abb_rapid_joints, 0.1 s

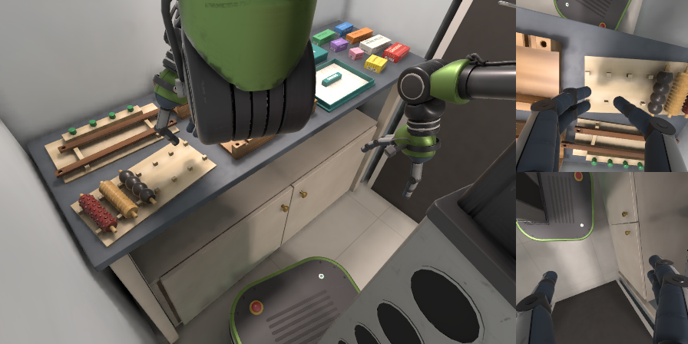R joints -6 -31 92 0 -89 0, 176 -211 804, 21 2 -98, 97 10 21, 126, tips 0 -75 146, 12 74 147, -12 74 147. L joints -10 -4 86 -35 -105 -60, 387 230 895, -2 2 -100, -38 93 3, 31, tips 0 25 145, 12 -24 147, -12 -24 147. Torso joints 835. Base. Camera -121 314 1350, 57 -31 -76, -43 -90 5
T_ROB_R: MoveAbsJ [-5.5,-31.3,92.1,0.0,-88.6,-0.4], vmax, fine, tool0;
T_ROB_R: g_MoveTo 126.1;
T_ROB_R: Set_thumb [0.0,-74.9,145.6];
T_ROB_R: Set_index [11.5,73.7,146.7];
T_ROB_R: Set_middle [-11.5,73.7,146.7];
T_ROB_L: MoveAbsJ [-10.4,-4.2,86.2,-35.2,-105.0,-60.1], vmax, fine, tool0;
T_ROB_L: g_MoveTo 31.4;
T_ROB_L: Set_thumb [0.0,24.9,145.1];
T_ROB_L: Set_index [11.5,-23.6,146.7];
T_ROB_L: Set_middle [-11.5,-23.5,146.7];
Set_torso [835.3];
Set_base [0.0,0.0,0.0];

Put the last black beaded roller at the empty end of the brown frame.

T_ROB_R: Set_index [11.5,73.6,146.8];
T_ROB_R: Set_middle [-11.5,73.6,146.8];
T_ROB_L: MoveAbsJ [-1.2,-7.4,88.2,-41.8,-100.7,-66.3], vmax, fine, tool0;
T_ROB_L: g_MoveTo 31.5;
T_ROB_L: Set_thumb [0.0,24.5,145.1];
T_ROB_L: Set_index [11.5,-23.2,146.7];
T_ROB_L: Set_middle [-11.5,-23.2,146.7];
Set_base [0.1,0.1,0.0];
